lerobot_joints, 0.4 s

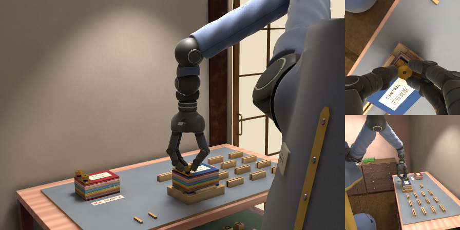R joints 41 131 -62 135 -60 12 132, 239 -687 133, 1 0 -100, 89 -45 0, 14, tips 0 -18 176, 15 18 177, -15 18 177. Torso joints 617. Base. Camera 381 585 552, -7 -98 -20, -100 8 -2
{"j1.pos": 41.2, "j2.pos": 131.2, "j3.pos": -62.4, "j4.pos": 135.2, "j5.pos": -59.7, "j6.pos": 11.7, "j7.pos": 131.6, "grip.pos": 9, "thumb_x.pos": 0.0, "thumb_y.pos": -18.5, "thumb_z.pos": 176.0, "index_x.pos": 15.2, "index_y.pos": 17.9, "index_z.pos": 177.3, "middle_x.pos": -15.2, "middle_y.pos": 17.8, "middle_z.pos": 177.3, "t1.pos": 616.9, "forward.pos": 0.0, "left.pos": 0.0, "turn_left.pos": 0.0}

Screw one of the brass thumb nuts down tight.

{"j1.pos": 42.8, "j2.pos": 130.4, "j3.pos": -62.6, "j4.pos": 135.2, "j5.pos": -61.3, "j6.pos": 11.4, "j7.pos": 164.1, "grip.pos": 12, "thumb_x.pos": 0.0, "thumb_y.pos": -21.2, "thumb_z.pos": 176.5, "index_x.pos": 15.2, "index_y.pos": 21.2, "index_z.pos": 177.4, "middle_x.pos": -15.2, "middle_y.pos": 21.1, "middle_z.pos": 177.6, "t1.pos": 617.2, "forward.pos": 0.0, "left.pos": 0.0, "turn_left.pos": 0.0}
